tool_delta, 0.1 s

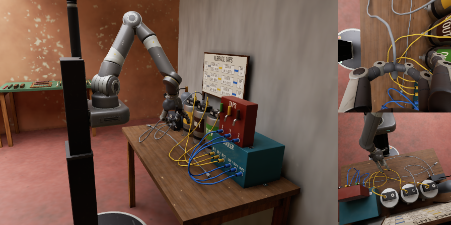R 27 456 1372, 2 94 33, 91 -15 38, 0, tips 0 -11 157, 30 95 176, 0 7 160, -30 94 177. Base. Camera 696, 0 28 96, 100 -2 0

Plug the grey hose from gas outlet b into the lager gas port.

R550531480497516503500t500517488i500500500m500473480r500500500 B500500500
